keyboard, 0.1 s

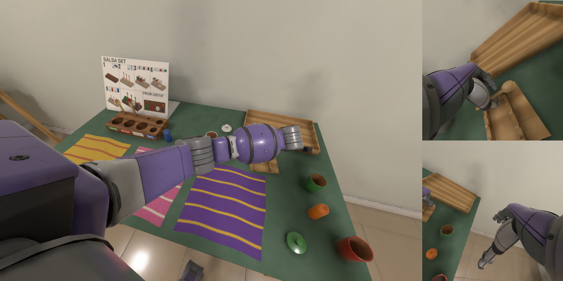R 484 227 129, 0 100 0, 47 0 88, 96, tips 15 -12 123, 21 106 124, 4 106 125, -13 107 122. L 241 510 396, -12 99 1, -11 0 -99, 22, tips 15 -28 125, 24 -65 126, 6 -66 125, -10 -41 66. Base. Head 28 48. Camera 540, 0 74 67, 100 0 0

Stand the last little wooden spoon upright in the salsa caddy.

L> x7 thumb 0 -3 0 index 0 3 0 middle 0 3 0
